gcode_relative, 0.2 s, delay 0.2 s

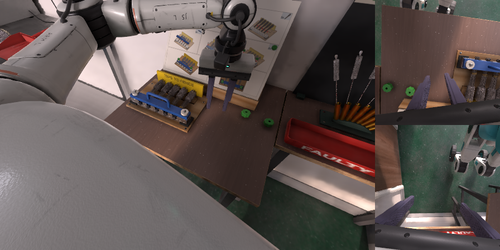R 330 -345 224, 0 0 -100, 0 100 0, 128. L 476 197 92, -1 0 -100, -43 90 1, 40. Base. Head 38 52. Camera 129 47 451, 49 38 -78, 62 -79 0

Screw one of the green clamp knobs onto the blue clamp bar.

T2 G91 G1 X26.8 Y-36.1 Z0.4 A-0.2 B0.5 C7.9 S42.6
